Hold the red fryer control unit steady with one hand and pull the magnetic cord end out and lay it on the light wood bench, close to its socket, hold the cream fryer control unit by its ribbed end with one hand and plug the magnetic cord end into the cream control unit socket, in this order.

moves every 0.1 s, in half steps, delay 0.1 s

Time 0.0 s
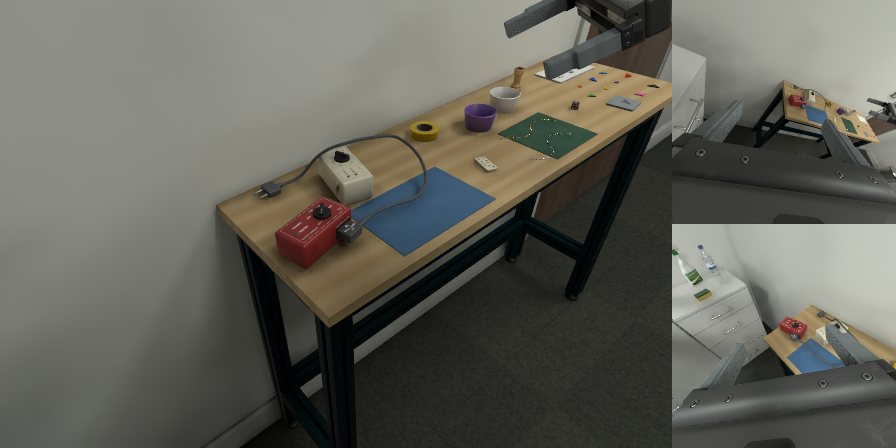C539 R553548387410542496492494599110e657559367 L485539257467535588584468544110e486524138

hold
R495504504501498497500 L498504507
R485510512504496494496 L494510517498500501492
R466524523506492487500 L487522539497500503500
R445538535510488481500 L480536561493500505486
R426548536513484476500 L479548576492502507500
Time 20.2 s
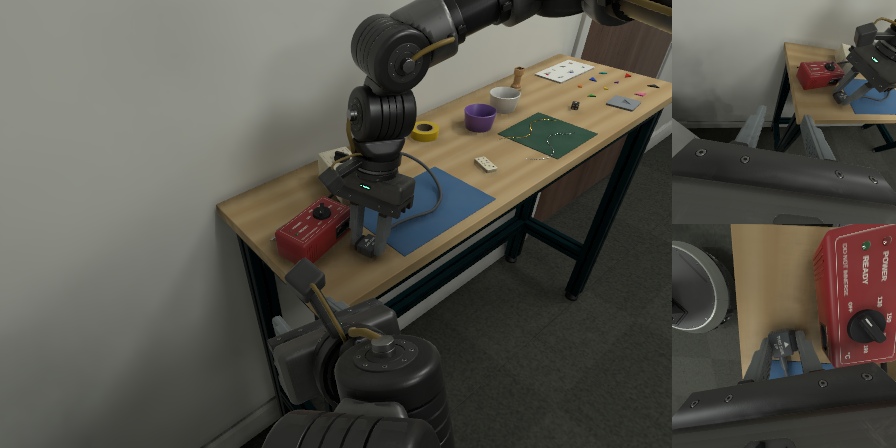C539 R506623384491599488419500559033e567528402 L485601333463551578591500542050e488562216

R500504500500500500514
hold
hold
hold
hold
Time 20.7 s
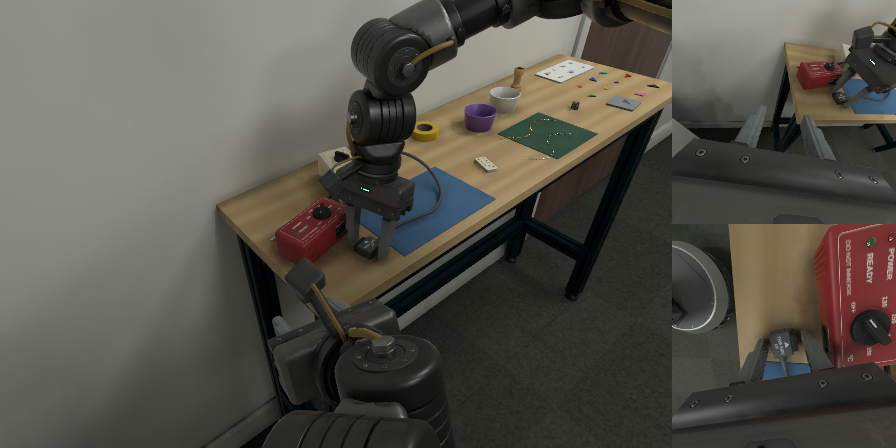C539 R506623384491599488419500559047e566528402 L485601333463551578591500542050e488562216

hold
R500496500
R501488502
R503476503
R503464503
R503462503
R503468503
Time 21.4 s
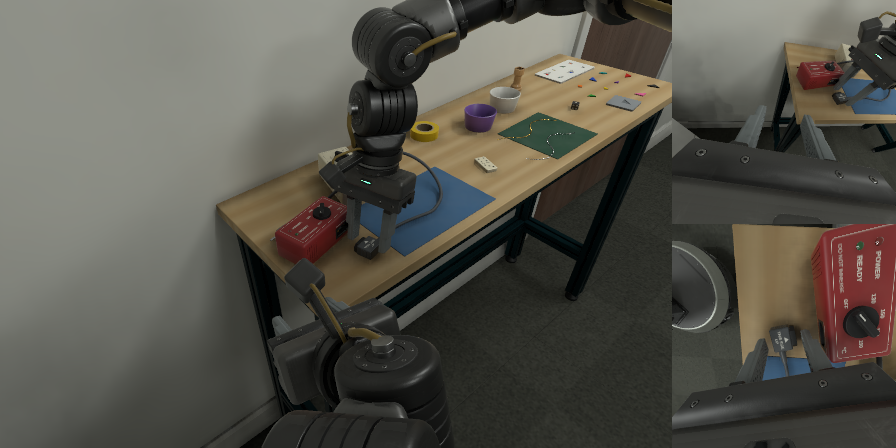C539 R506619384491599488419500559047e568527403 L485601333463551578591500542050e488562216

R501480502
R501490502
hold
hold
hold
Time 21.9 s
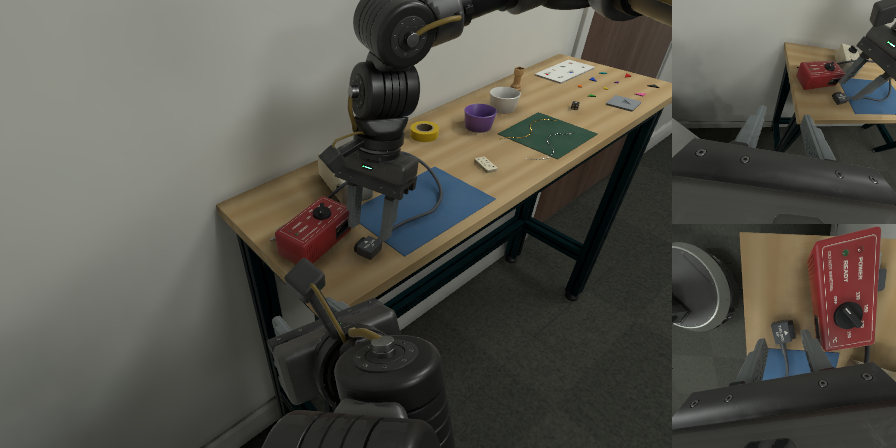C539 R506615385491599488419500559047e569526403 L485601333463551578591500542050e488562216

R499506498498502501500
R497516499496502501500
R497524499496502501500
R497528497496502501500
R498528494
R498524494
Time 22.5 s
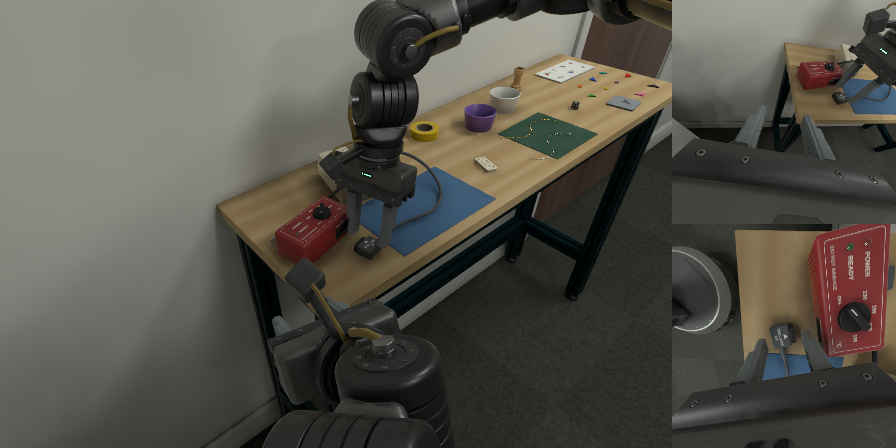C539 R506619385490598485420501560047e569528403 L485601333463551578591500542050e488562216

R499516496
R499510498
hold
hold
hold
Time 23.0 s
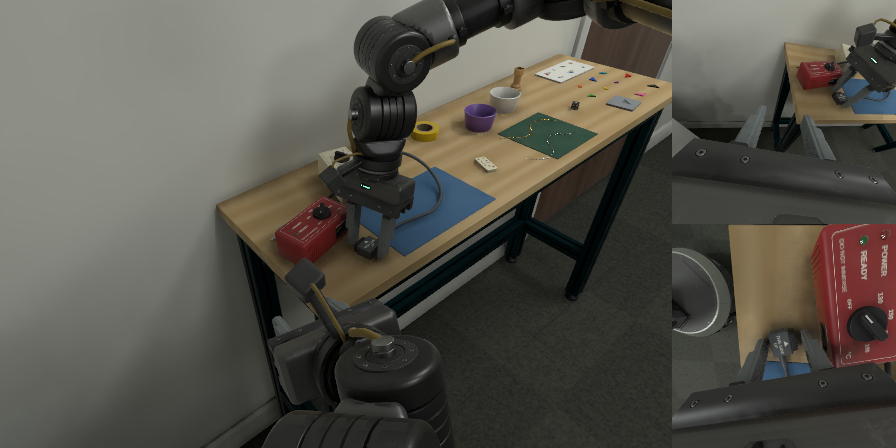C539 R505623384490598485421501561047e568529403 L485601333463551578591500542050e488562216

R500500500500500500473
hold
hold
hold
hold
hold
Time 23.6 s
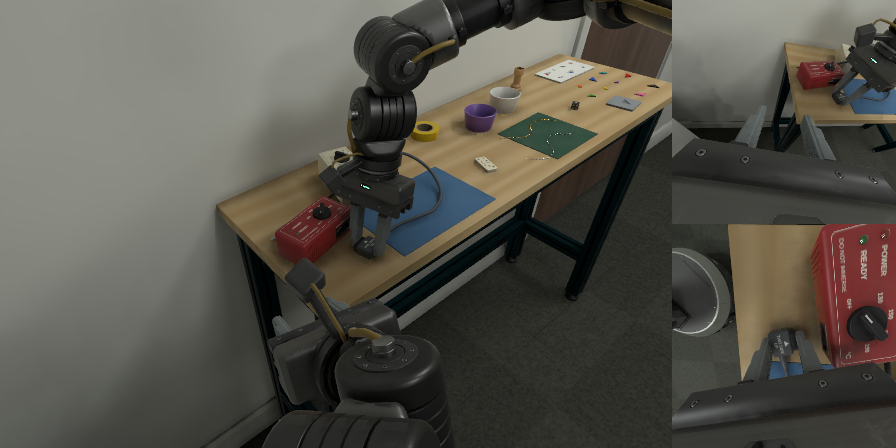C539 R505623384490598485421501561033e568529403 L485601333463551578591500542050e488562216

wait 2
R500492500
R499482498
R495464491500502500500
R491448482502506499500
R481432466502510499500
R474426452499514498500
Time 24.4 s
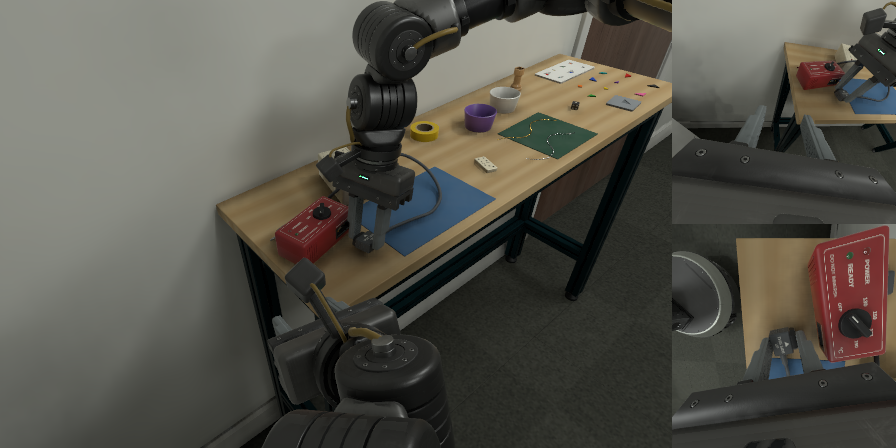C539 R505617383489598485422501562034e568527403 L485601333463551578591500542050e488562216

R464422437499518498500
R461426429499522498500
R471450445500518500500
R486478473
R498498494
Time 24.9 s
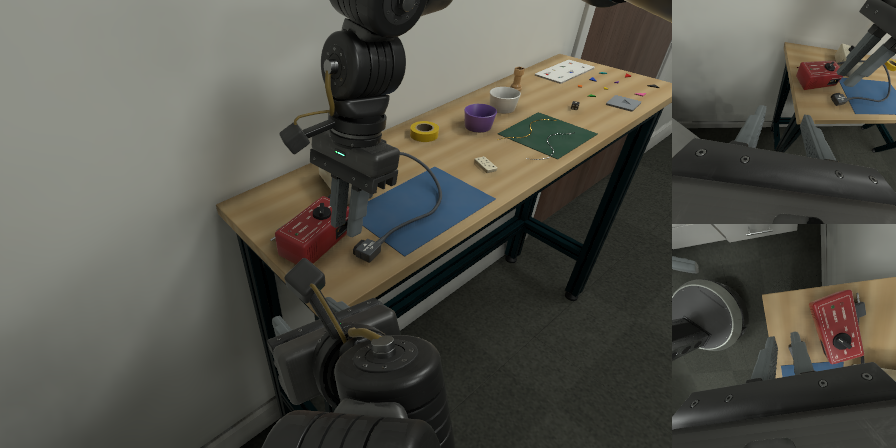C539 R497599368488598488432501574020e560520400 L485601333463551578591500542050e488562216

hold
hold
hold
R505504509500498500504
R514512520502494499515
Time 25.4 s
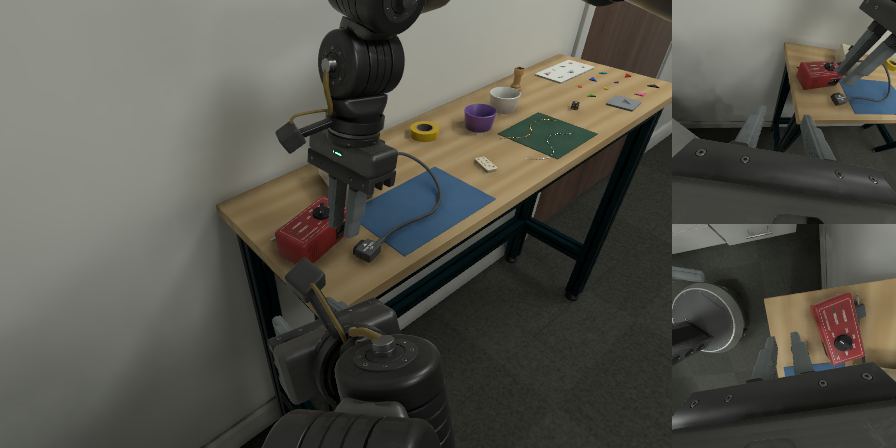C539 R496600368488598487432501574020e560520400 L485601333463551578591500542050e488562217

R529528543502488499500
R539540558502482499513
R541550564502482499500
R533550554502482499503
R521542535502486499500
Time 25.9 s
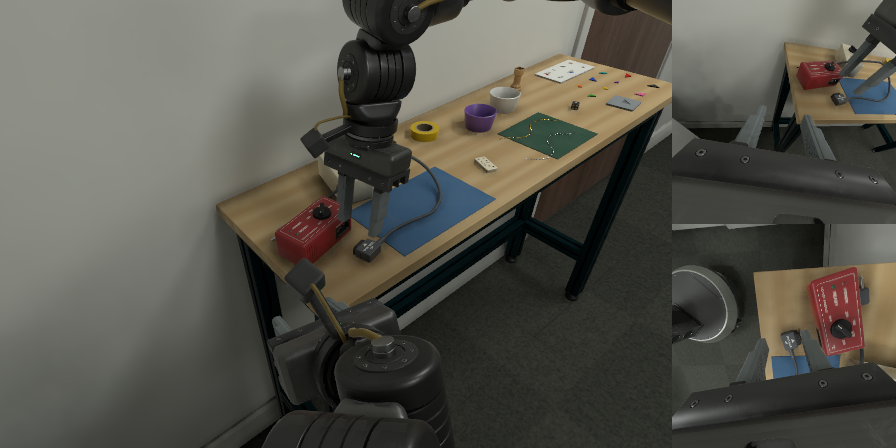C539 R503607379489599487425501566046e567524402 L485601333463551578591500542050e488562216

R511526517
R504514505503496501500
hold
hold
hold
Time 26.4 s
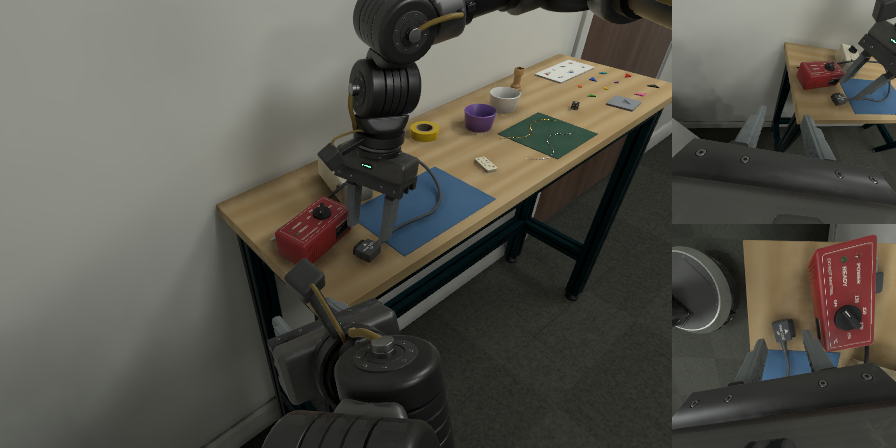C539 R506613383490599488420500561049e570527403 L485601333463551578591500542050e488562216

R498510501498500501500
R497520499496500501497
R497530497496500501500
R496534495496500501500
R496534495
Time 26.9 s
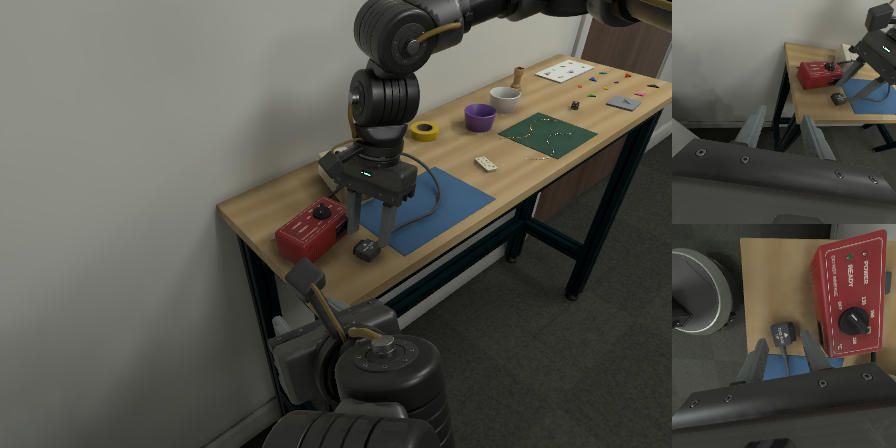C539 R506618383490598486420500561046e569528403 L485601333463551578591500542050e488562216

R497528497
R499520496
R499512496
hold
hold
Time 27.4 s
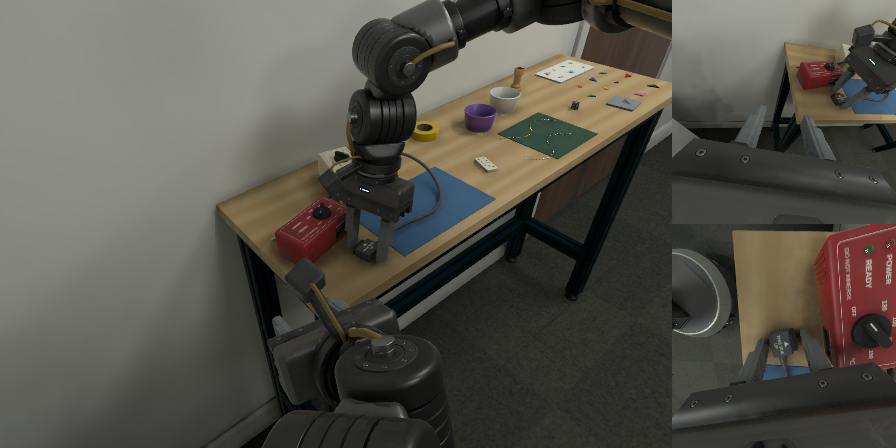C539 R505623382490598485420501561046e567530403 L485601333463551578591500542050e488562217

hold
R500500500500500500474
hold
hold
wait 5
R500492500
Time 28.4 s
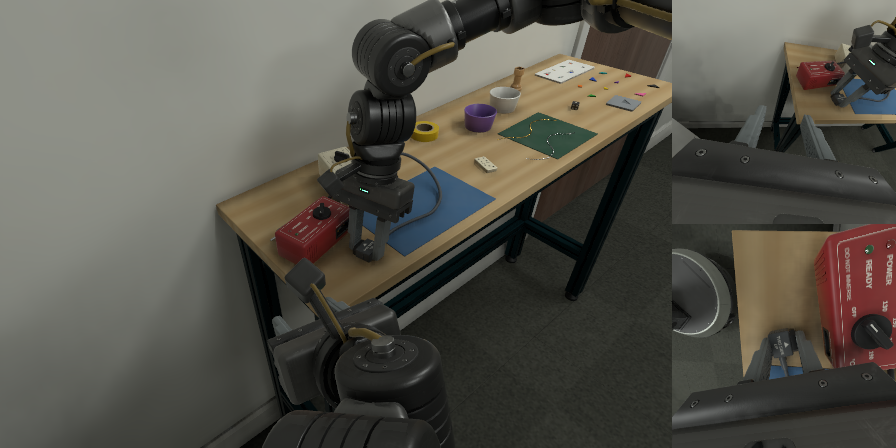C539 R505623382490598485420501561033e567530403 L485601333463551578591500542050e488562216

R499482498
R497466492500502500500
R492450484500504500500
R482434468500510500500e487472494
R474424454500514500500
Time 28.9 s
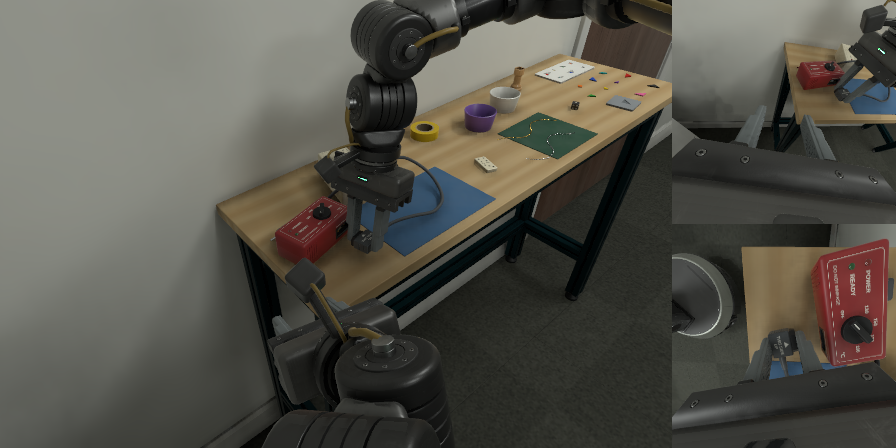C539 R504616381489598485422500562033e568529403 L485601333463551578591500542050e488562216

R468422442501518497500
R462426433501522497500
R455436425501524497500
R453450419499526498500
R452472416499528498500
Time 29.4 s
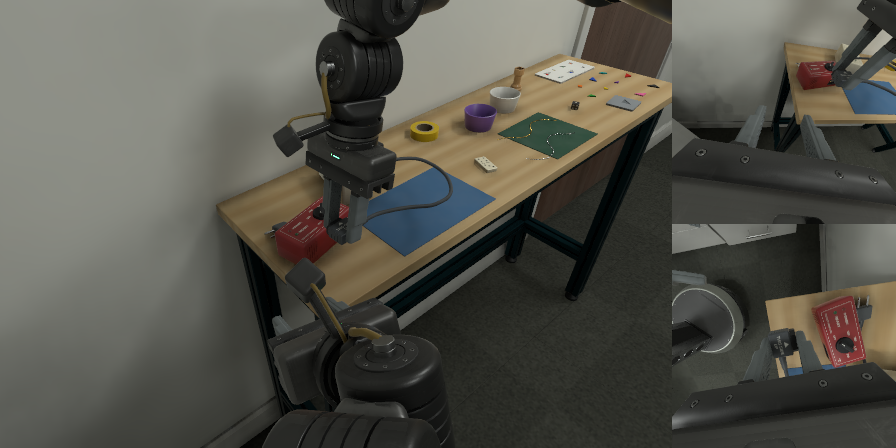C539 R495599365488599488434501575033e559520400 L485601333463551578591500542050e488562217

R450492412499530498500e417476460
R453514413500528500500e412488454
R457530418500526500500e419496455
R468536431500520500500e432508459
R480530446500516500500
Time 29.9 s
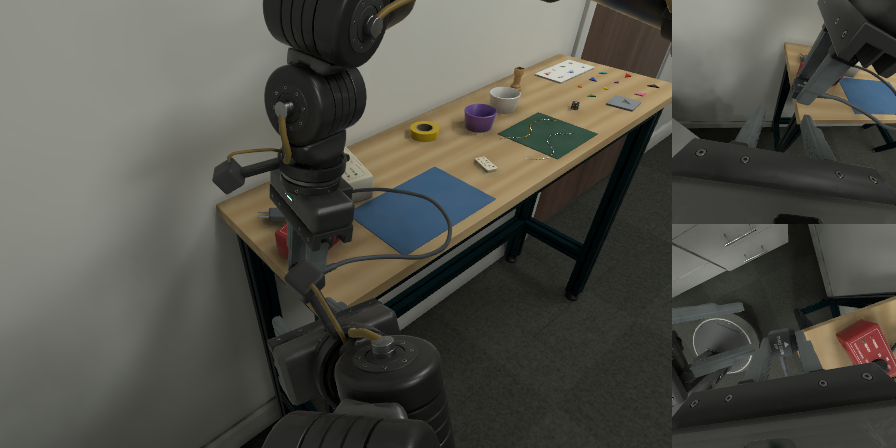C539 R483600344486599491453501588033e539516390 L485601333463551578591500542050e488562216

R495518463
R505508473
R506500483
R505498490
R502498495
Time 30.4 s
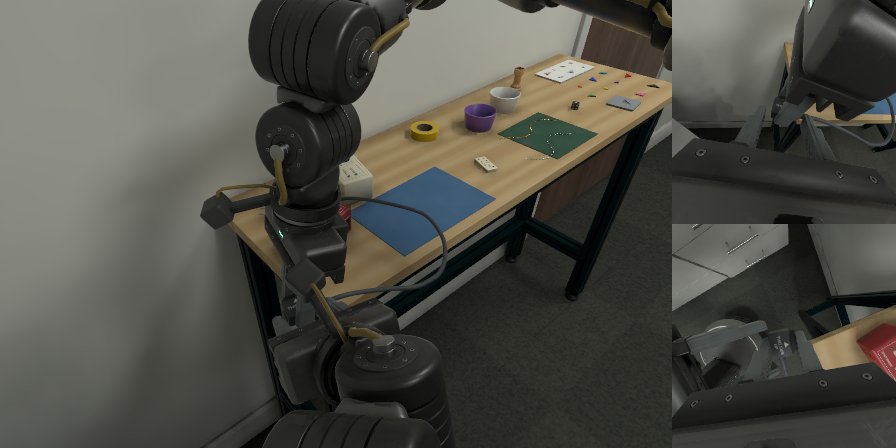C539 R482603337486599492458501591033e531517385 L485601333463551578591500542050e488562217

hold
hold
L500500500500500500470
hold
hold
hold
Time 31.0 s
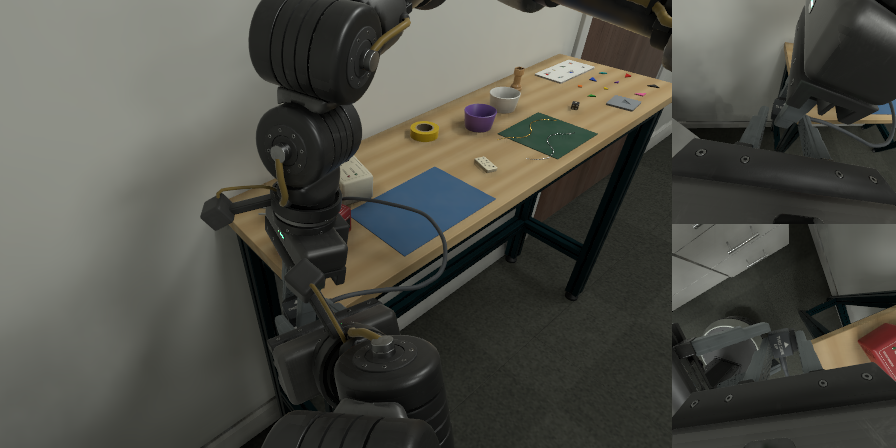C539 R483603336486599492458501591033e531517385 L485601333463551578591500542036e488562217

hold
hold
R500500500500500500514
hold
hold
hold
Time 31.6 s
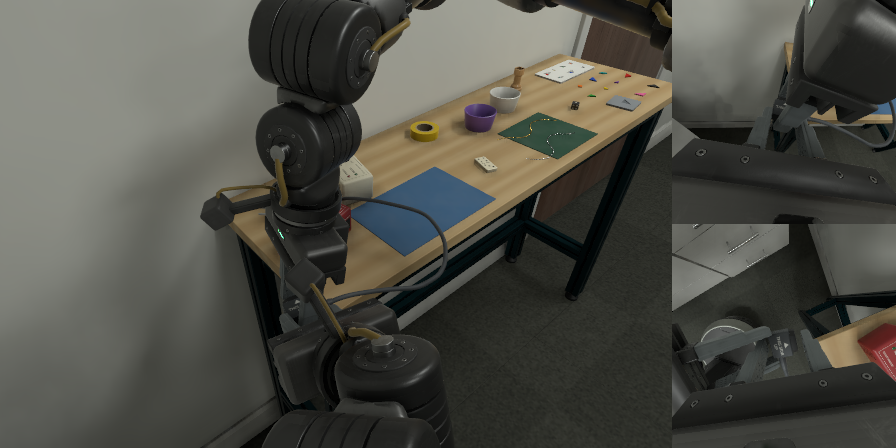C539 R483603336486599492458501591047e531517385 L485601333463551578591500542033e488562217

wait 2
R502494499
R504484499
R505470502500502500500
R507456506500506500500
R509454512502516499504e513466501
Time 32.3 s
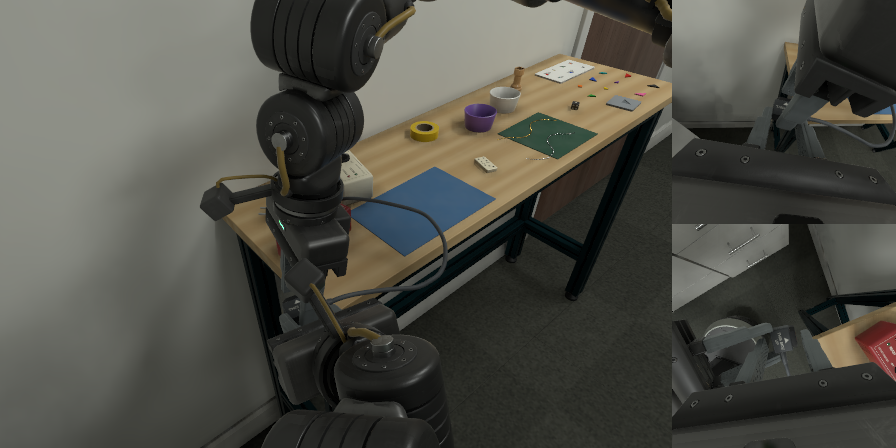C539 R483600337486599492458501591047e532516385 L485601333463551578591500542033e488562217

R509460518504526500500e512458498
R512472527506534500507e512464498
R514480538506538500500e515474501
R516488549506540500503e522480507
R518492560507542502500
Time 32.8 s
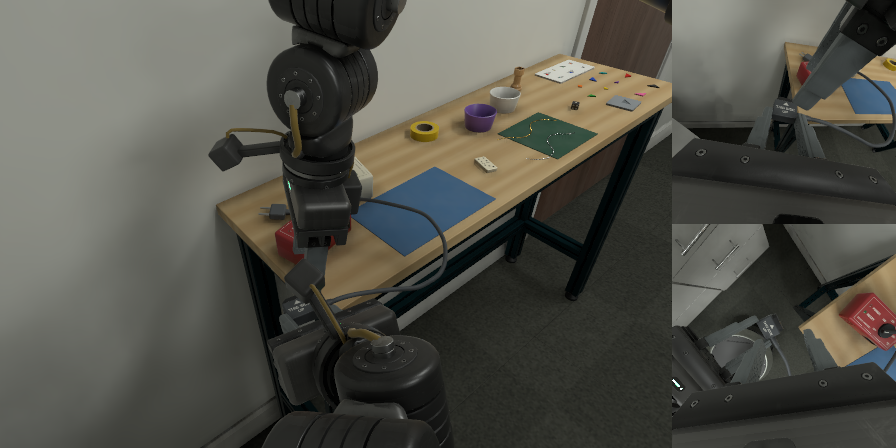C539 R486592343485599500482498598057e536508386 L485601333463551578591500542033e488562217

R521494569508542504503e537490520
R524496576508542504500e542490521
R527498584508540504504e550494526
R527500590507540506500e553510529
R527504595507540506503e557518532
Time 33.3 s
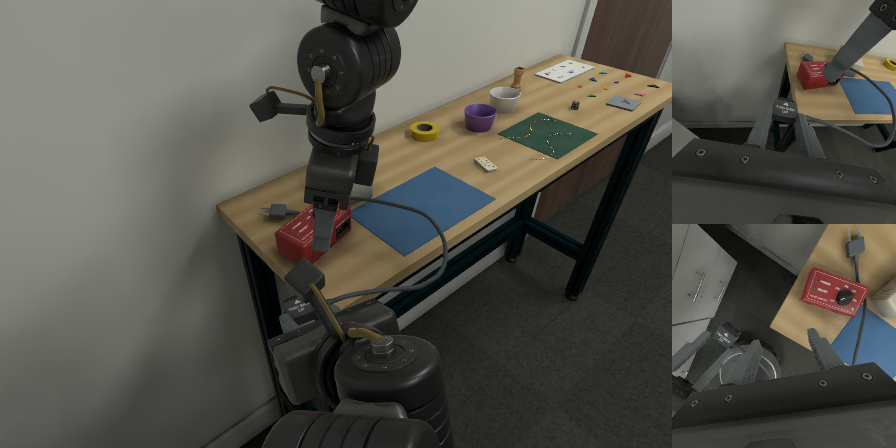C539 R492591362484598511518492598064e545505391 L485601333463551578591500542033e488562217

R527508595507542508500e553522529
R527510597507542508503e552524526
R525512595508540510500
R525514595508540510503
R523518592506540511500
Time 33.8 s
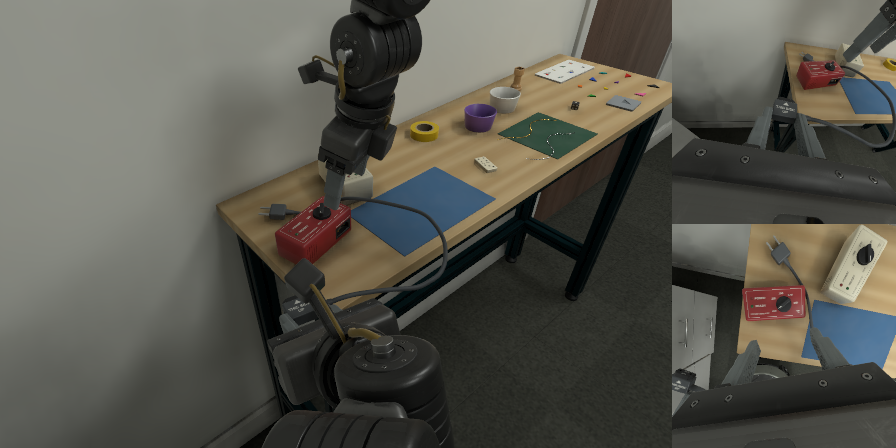C539 R498593385482596522551490585073e559511398 L485601333463551578591500542033e488562217

R523522590507540512504
R519524585507540512500
R516526577507538512503
R510526569507538514500
R507530559508538516503
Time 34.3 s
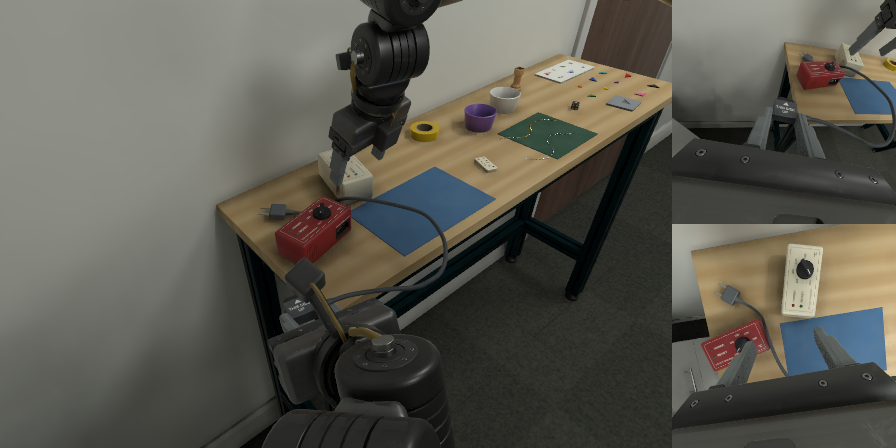C539 R503599406482593532577493563080e569519402 L485601333463551578591500542033e488562217

R504530550506536517500
R501528538505530513500
R500518523503522509500
R500510511502512506500
R500504504501506504500
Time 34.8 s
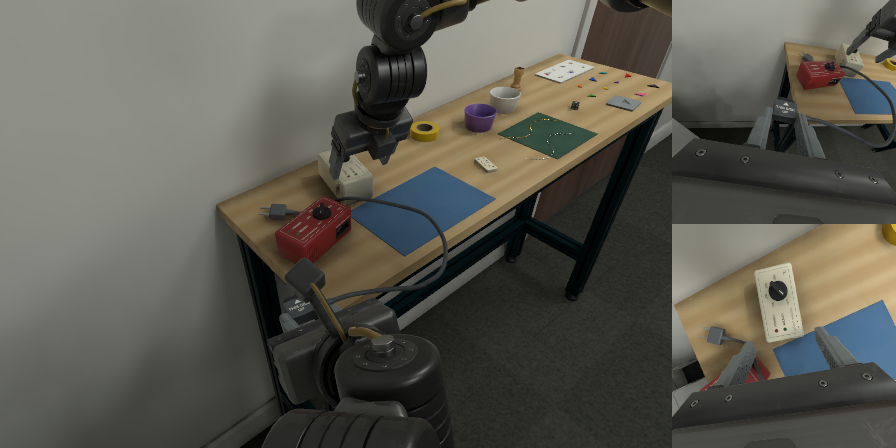C539 R504605416482589541591500541083e571523403 L485601333463551578591500542033e488562217

hold
hold
hold
R497510503
R495522508502500499496
R494538517e489518500
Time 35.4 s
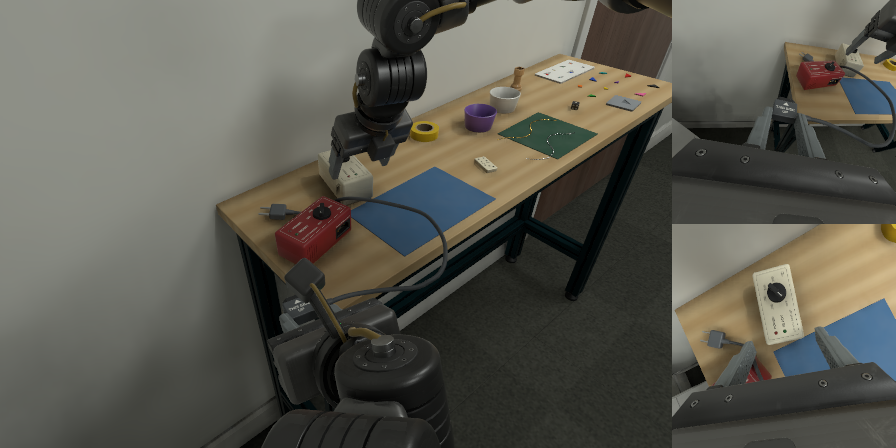C539 R503606417481589541592501540083e571524403 L485601333463551578591500542033e488562217

R491548521500500500495e490530502
R491548521500500500500
R492540518
R493526511
R496514506 L501498497
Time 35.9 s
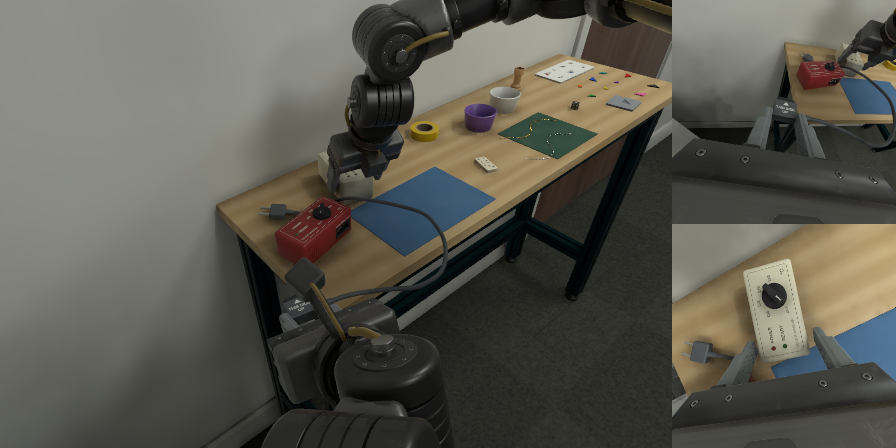C539 R501617422482589542592500539078e568529403 L485601333463551578591500542033e488562217

R499506503
hold
hold
R500498500500500500474
hold
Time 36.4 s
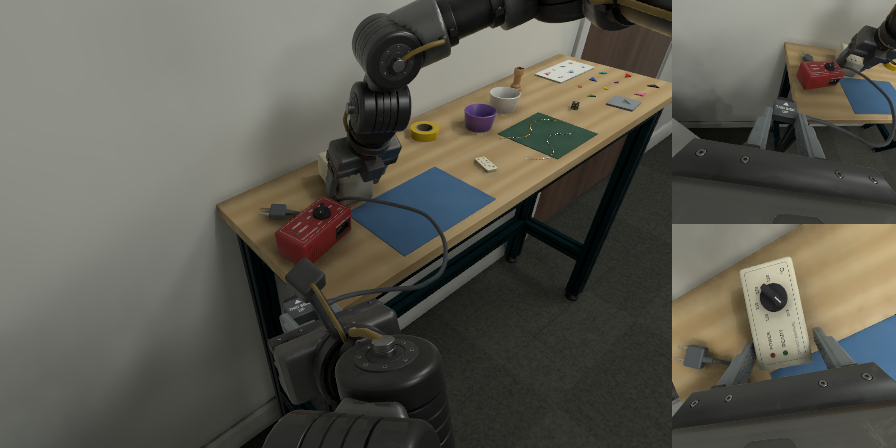C539 R501619423482589542592500539078e567529403 L485601333463551578591500542033e488562216

hold
hold
hold
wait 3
R500494500
R501484497 L500498500500502500500
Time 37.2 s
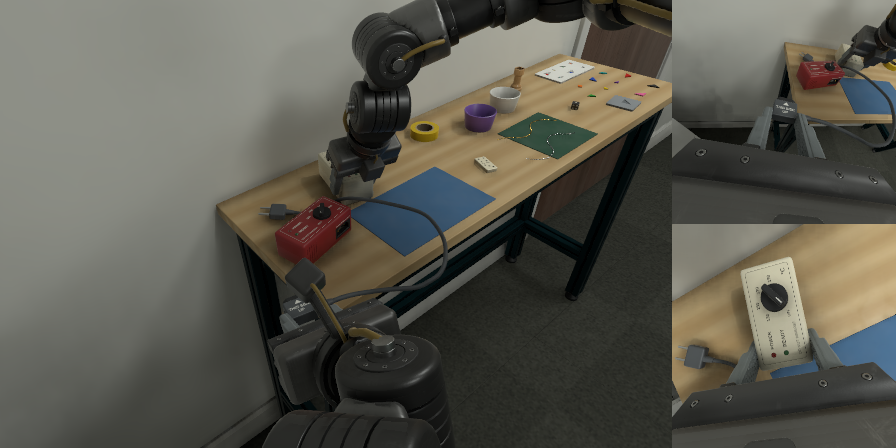C539 R501619423482589542592500539062e567529403 L485601333463551578591500542033e488562216

R500470496500496500500 L499498498
R500458489503488501500 L497496497500504500500
R501448480503478501500 L499496496500506500500
R502446471502470499500 L497494497500506500500
R501448468500464500500 L497494497502506499500
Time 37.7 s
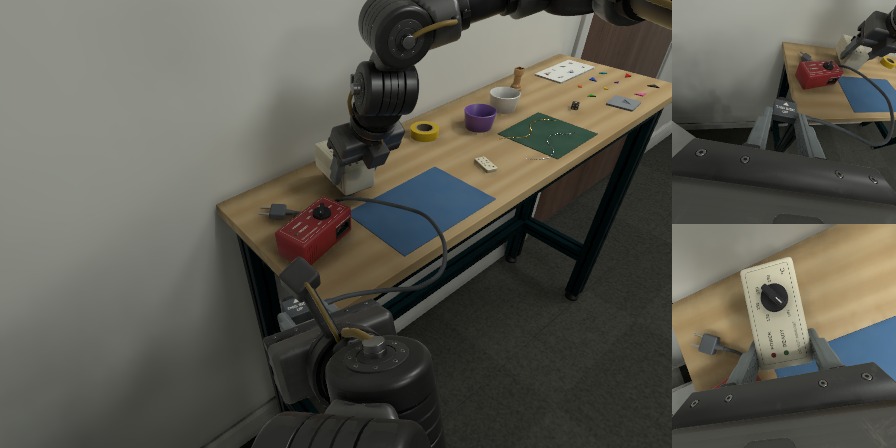C539 R501610420478589540587500549062e571528403 L484601333466551579592501539033e487561216

R501454468500460500500 L494494496502508499500
R501456468500460500500 L494494496500510500500
R501460468500460500500 L494494496500512500500
R499464468501460502500 L494492496500512500500
R499468468501460502500 L493492494502512499500
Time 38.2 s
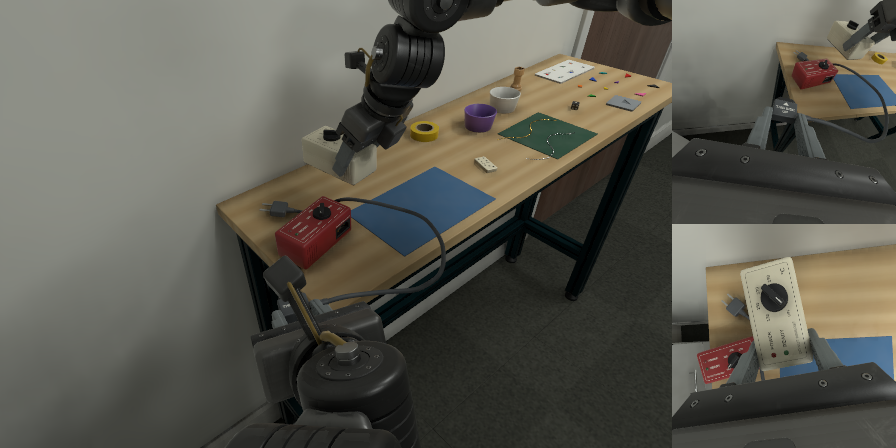C539 R501600413466589530566500575062e582528404 L483599333472551581595500532033e486559213

R497470469501460502500 L493490494502512499500
R498474471500460500500 L492492495502514499500
R497478469500460500500 L492490495500514500500
R495478470500460500500 L492492495500514500500
R496482472501462502500 L493492494500512500500
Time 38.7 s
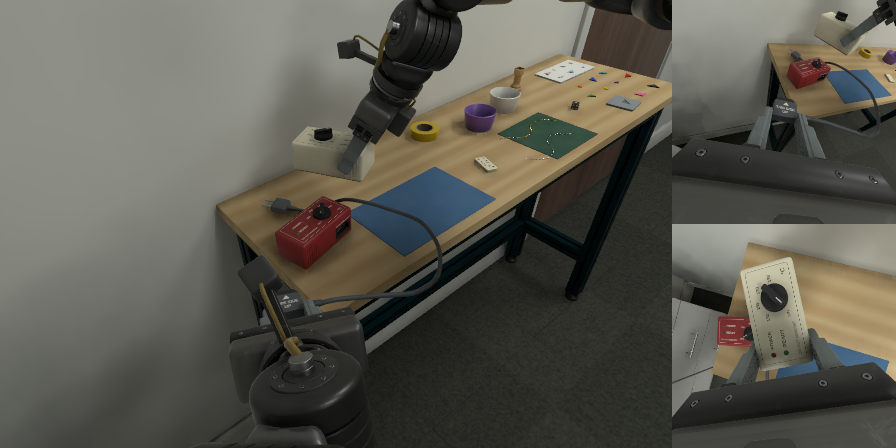C539 R500594405458589517537500593062e588530405 L481597332481550584598500522033e484557210

R496484472501462502500 L492492495500512500500
R496488472501460502500 L492490495500512500500
R493488470500460500500 L492490495500514500500
R491490471500460500500 L494492496502514499500
R491492471500460500500 L494492496502514499500
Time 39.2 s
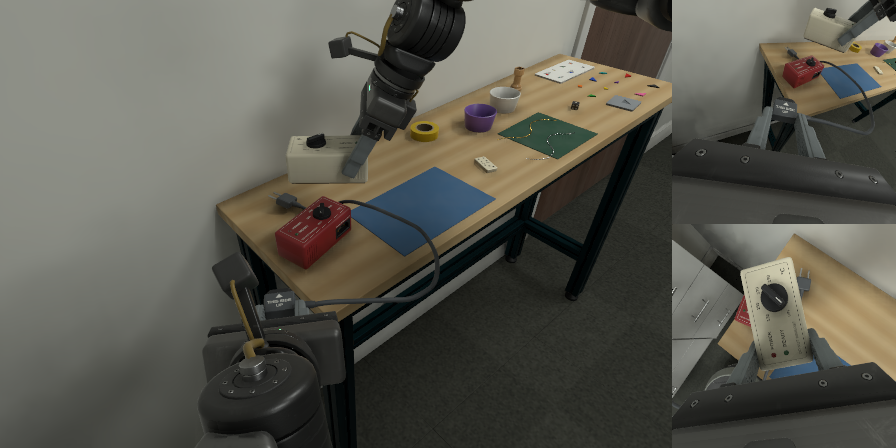C539 R499591398455589502503500600062e591531405 L479595331490551586599500511033e482554208

R491496471499460503500 L494492496500512500500
R491496471499460503500 L492492496500512500500
R490498472501460502500 L495492498499512498500
R490498472500460500500 L495494498499512498500
R489500470500462500500 L495494498500514500500
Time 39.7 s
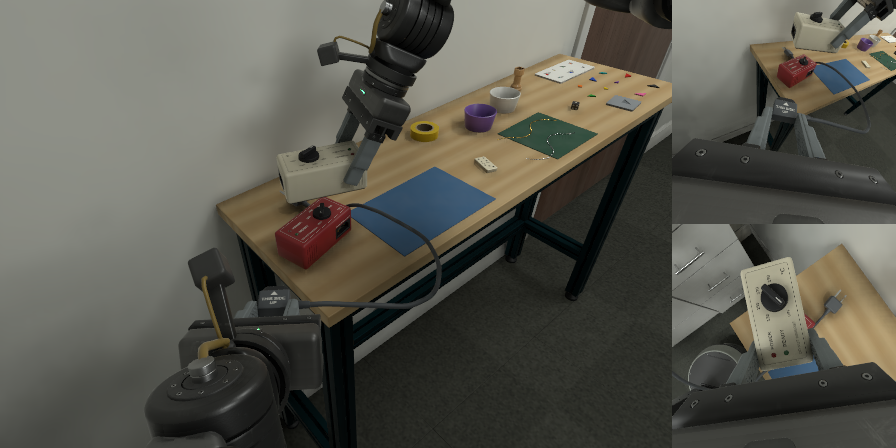C539 R497591391457589486469500595062e588530405 L477594330500551586600499501033e482551207

R487500471500462500500 L496496500500514500500
R486500469501460502500e471482498 L498494501502512499500e500492504
R486500469499460503500 L498496501502512499500
R486500469499460503500 L498496501500510500500
R486504469500462500500 L499496503500510500500
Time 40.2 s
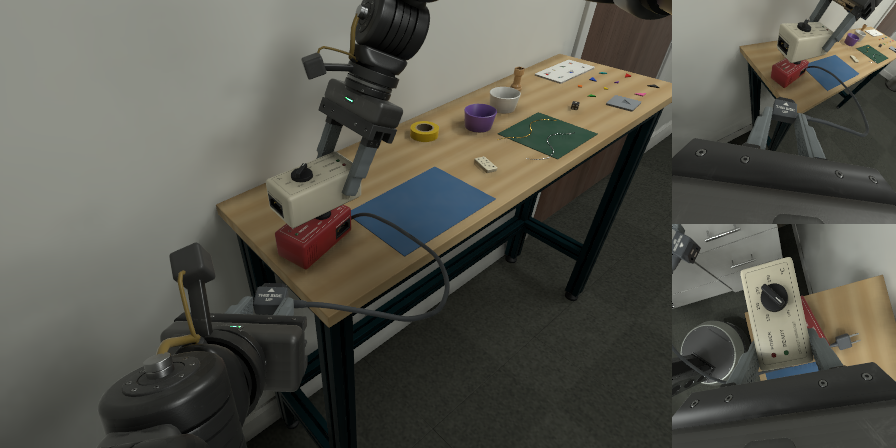C539 R493592384463589472439500579062e581526404 L476593330509550586599499490033e481549209

R484504468500460500500 L500498506500508500500
R484502468500460500500 L500498506500508500500
R484502468498460501500 L500498506500506500500
R484502468498462501500 L500498506500504500500
R483502466498462501500 L503498508500504500500
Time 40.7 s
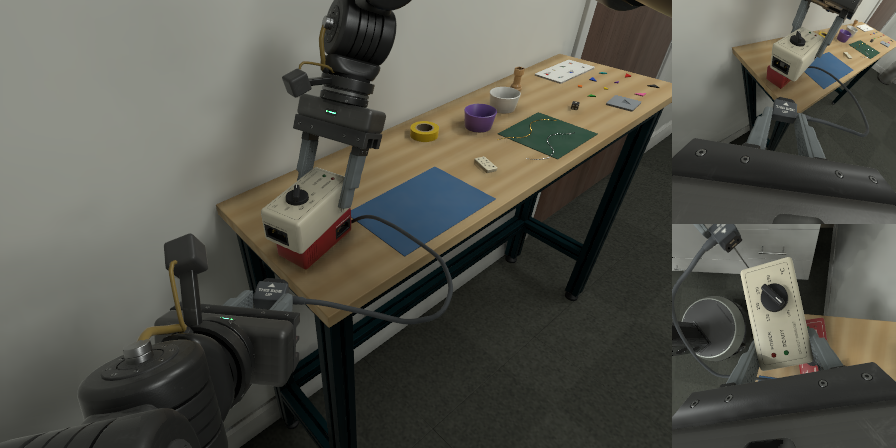C539 R489593376475589461416500554062e569522403 L476593332514550585599499484033e482547212

R483500466500462500500 L503498508
R483500466501462502500 L502498506
R483498466501464502500 L502500506
R488498473500472500500 L501498504
R493498481500480500500 L501498504
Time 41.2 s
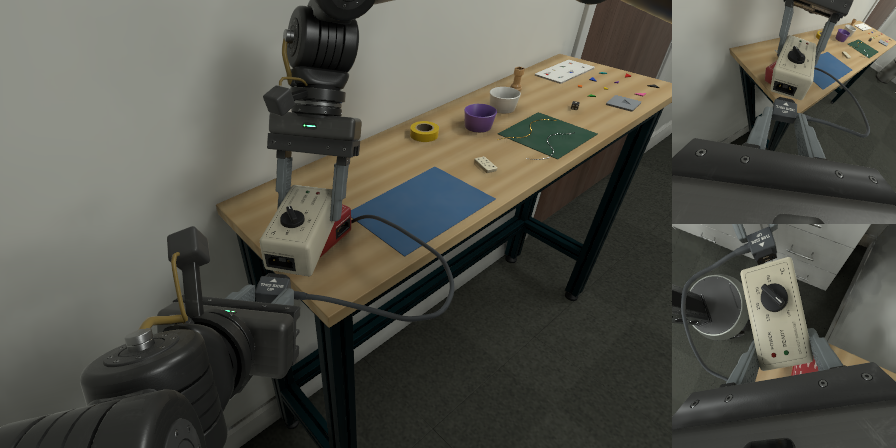C539 R485594368488589456403500525062e556519399 L476593334516551585598500482033e483547214

R497498492498490501500 L501498502
Re494492496
hold
hold
R501496497500500500500
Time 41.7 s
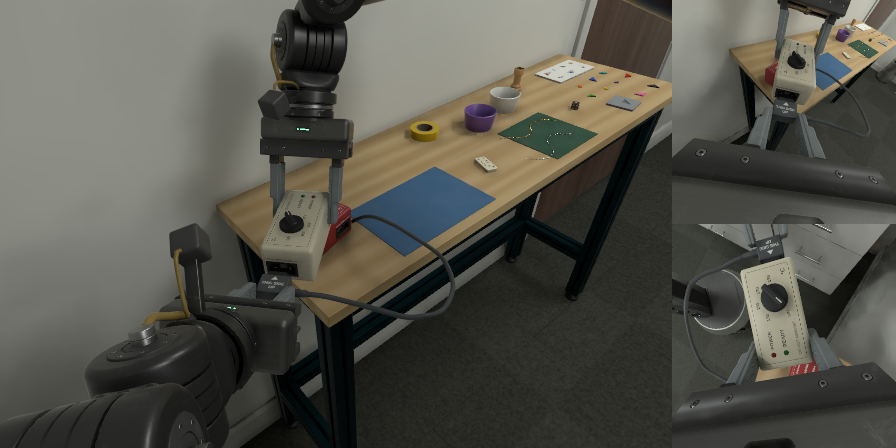C539 R484594367491589455402500518062e552517397 L477593334515551585598500482033e483547215

hold
hold
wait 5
L503498501
L504498505
L505500509499502498500
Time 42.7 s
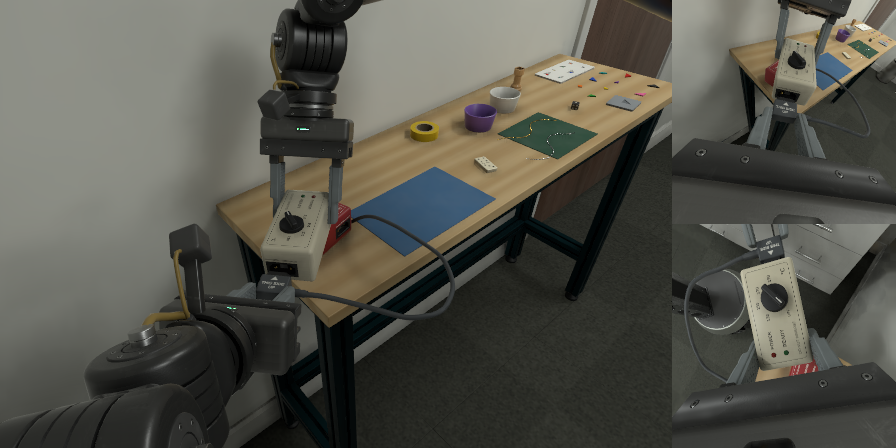C539 R484594367492589455402500518062e552517397 L477593334515550585598500482033e483547215

L504500511
L504500511
L504498511
L504498511
L502498510
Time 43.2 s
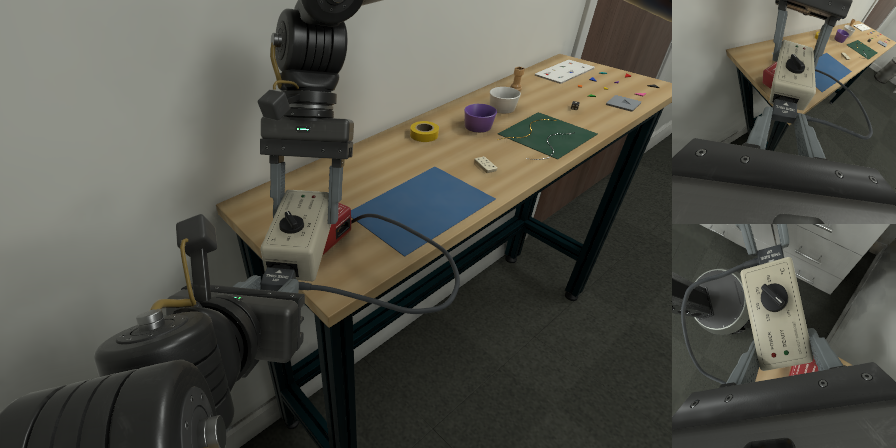C539 R484594367492589455402500518062e552517397 L478593337516551585598499482033e485547218

L503500508
L502500506
hold
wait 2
L501498497
L500498496500500500514
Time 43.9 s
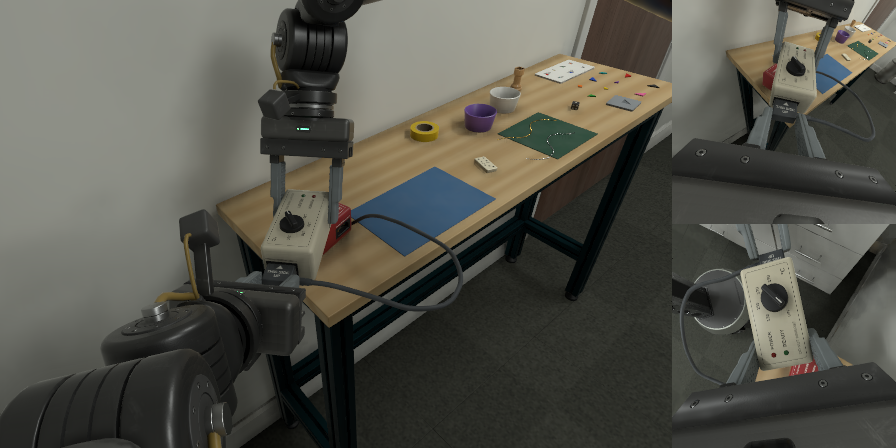C539 R484594367491589455402500518062e552517397 L478593339516551585598499482033e485547220

hold
hold
hold
hold
hold
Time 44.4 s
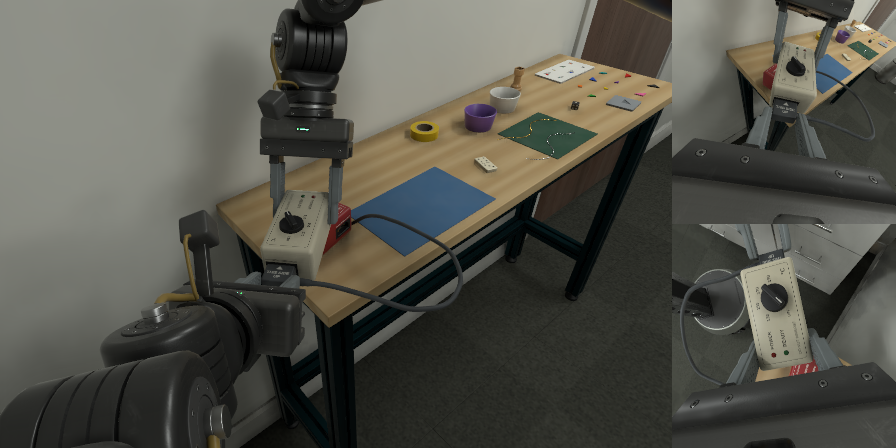C539 R484594367491589455402500518062e552517397 L478593339516551585598499482041e485547220

hold
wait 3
L501498497
L502496493
L499490485500500500504
R506496500498506501500 L499478468497498503500
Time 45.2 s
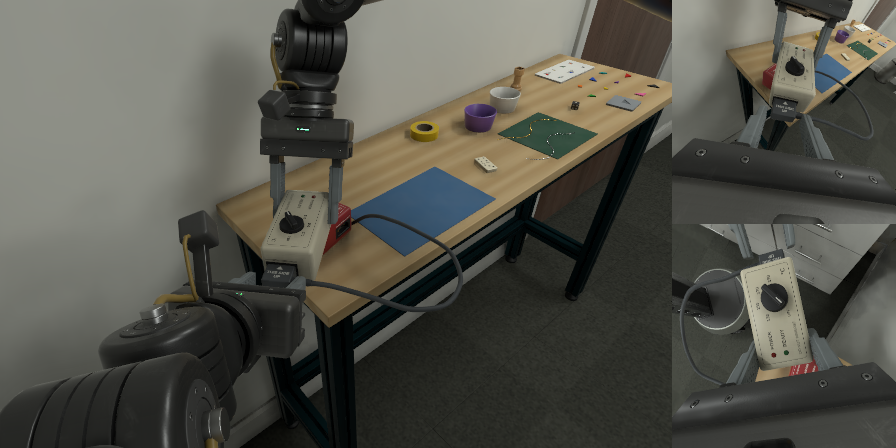C539 R484594367491589455402500518062e552517397 L478592338516551585598499482047e485547219

R515496501498512501500 L502466454491494505513
R529494504498522501500 L508454440486490509500
R541492508497530499500 L512446434481486513507
R549492512497538499500 L514444433478484515500
R554492512498540501500 L516446439480484514503
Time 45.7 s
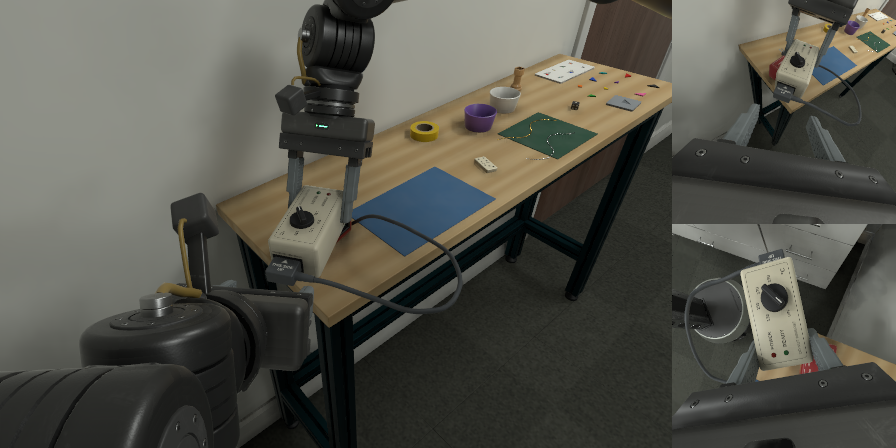C539 R490593368484589457406500535062e561519400 L479583325506560580599504490067e480538208

R552494515498540501500 L510460453483488511500
R553494517497538499500 L507474467488492507500
R553496521499538498500 L502488482
R551494524500540500500 L502496493
R552496526498540501500
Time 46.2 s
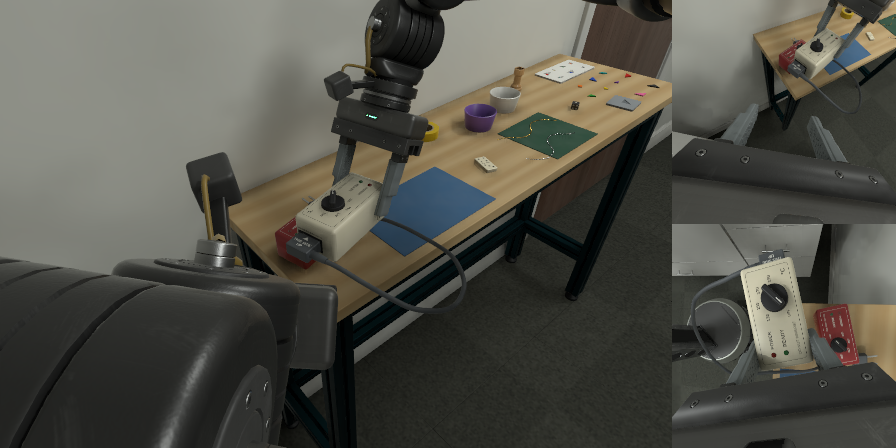C539 R503592373471589465423500564062e582527404 L480575316495568573599510497070e479524203

R550496526498538501500 L502498499
R552498530497538499500
R548498531500540500500
R547500534500540500500
R545500536500540500500
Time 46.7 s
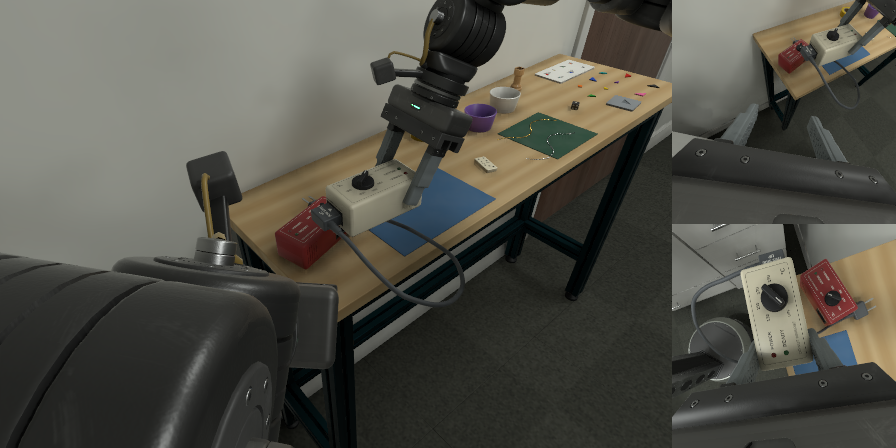C539 R515592380460589477450500586062e601536404 L481575316496568573599510496070e479524204

R544500539498540501500e559516487
R541502540500540500500e555506486
R537504542500538500500e548500486
R530504542500538500500e540498487
R527508545500540500500e538492488
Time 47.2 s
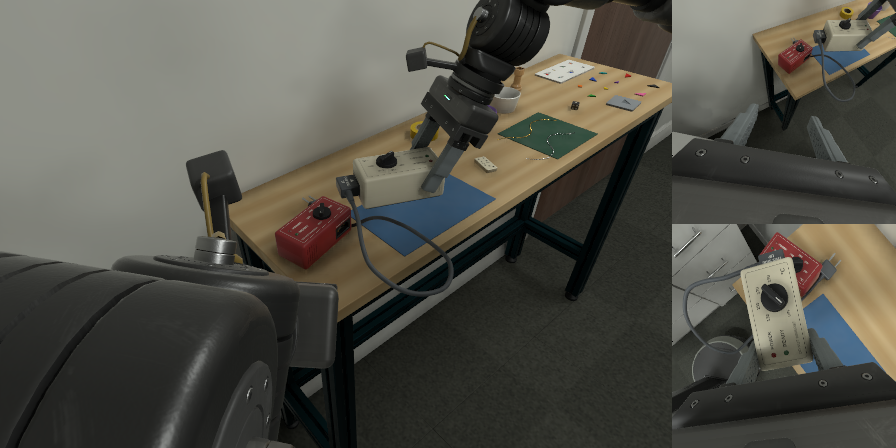C539 R525593390455589491481500598062e614540400 L481575316496568573599510496070e479524204

R522508547500540500500e533486490
R517510547500538500500e525482493
R510510545501538502500e511490496
R502512546501540502500
R496512546501540502500
